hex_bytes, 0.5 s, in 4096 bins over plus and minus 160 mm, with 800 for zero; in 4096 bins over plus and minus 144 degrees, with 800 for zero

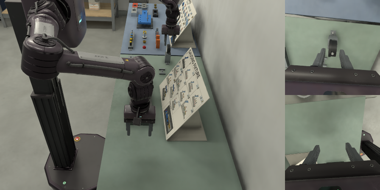R 6 711 633, 0 100 0, -100 0 2, 70. L 193 758 1442, 0 100 0, 100 0 -2, 38. Base. Camera 1754, 2 64 77, 100 -3 0

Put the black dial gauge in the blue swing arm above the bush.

8008008008008008005C68027FB8FB800800800FFE800800800
